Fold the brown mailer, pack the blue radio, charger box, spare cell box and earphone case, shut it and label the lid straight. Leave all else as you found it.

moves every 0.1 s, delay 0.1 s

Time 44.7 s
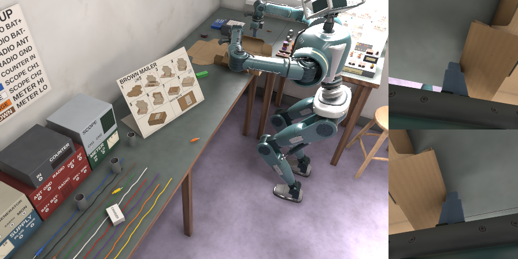C544 R595759729500600501545499589000e667721737 L554758653500600499545501589000e549702579

R505499510 L495499490
R511496522 L488496478e495495475
R515495529 L484495472
R518494527 L486492472500501500500
R529487512 L490475479500503500500
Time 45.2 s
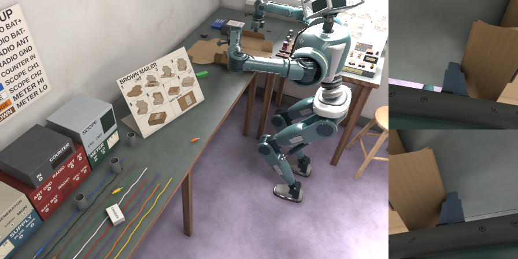C544 R598759736499600500546500589000e672719738 L551758646500600500545500589000e547701571

R541480494 L495456490500508500500
R548481479 L505452509500518500500
R547487471 L514462525499528500500
R545493466 L520479538499535500500e509485540
R540495462 L523492543500538500500e511493545
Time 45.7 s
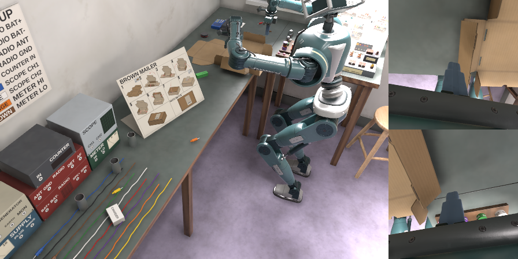C544 R620750730499600500546500589000e697710736 L552738647500600500570500571000e549692575

R527500454 L523499545500540501500e513500544
R510504447 L522501544500540501500e516501545
R496509444e474511507 L522502544500540500500e519501544
R488509448 L522504544501540500500e521502541
R490506467 L521516540501539500500
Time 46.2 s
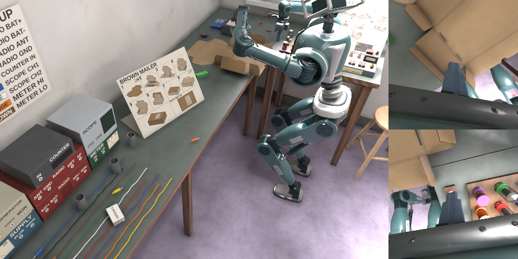C544 R629751708499600500546500589000e698710736 L562738668500600499599500514000e556692595

R496503487 L517530533501537501500
L510544520501529501500
R500500499 L504549508501520500500
L500534501500511500500
L500513500
